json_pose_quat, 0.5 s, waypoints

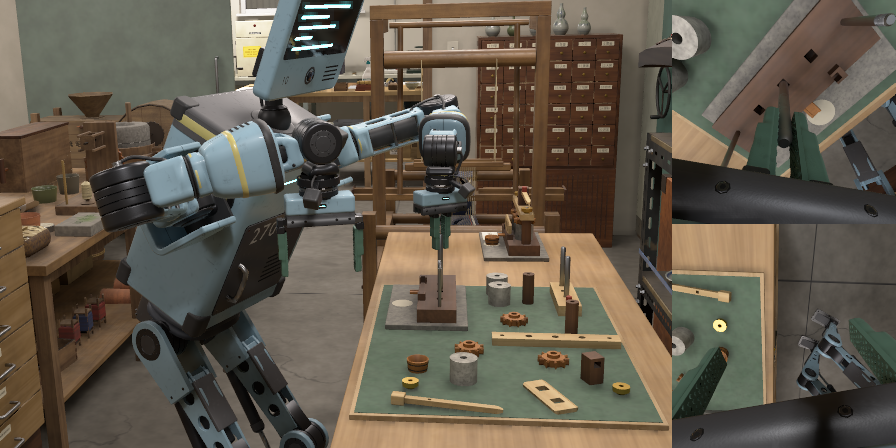R 431 -349 264, 0 1 -100, -79 -61 -1, 110. L 411 199 165, 1 -1 -100, -62 -79 0, 11. Base. Camera 1138 -1523 671, -49 84 -24, 87 49 -3
{"right": {"position": [0.431, -0.349, 0.264], "rotation": [0.003, -0.896, 0.443, 0.001], "gripper": 0.110}, "left": {"position": [0.411, 0.199, 0.165], "rotation": [0.003, 0.946, -0.325, 0.004], "gripper": 0.011}, "base": [0.000, 0.000, 0.000]}

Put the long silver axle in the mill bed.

{"left": {"position": [0.410, 0.199, 0.143], "rotation": [0.004, 0.945, -0.326, 0.004], "gripper": 0.000}}
